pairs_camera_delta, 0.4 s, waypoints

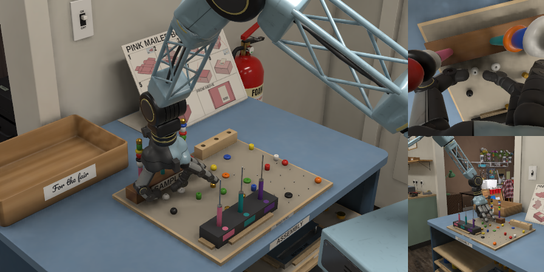R -96 144 1563, -1 78 63, 86 -31 40, 26, tips 0 -26 158, 30 122 159, 0 24 160, -30 125 157. Camera 919, 1 -87 -49

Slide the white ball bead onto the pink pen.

position x=+0 y=+14 z=+7 grip=+1 thumb thumb_x=+0 thumb_y=+0 thumb_z=+0 index index_x=+0 index_y=+3 index_z=-3 middle middle_x=+0 middle_y=+0 middle_z=+0 ring ring_x=+0 ring_y=+1 ring_z=+0
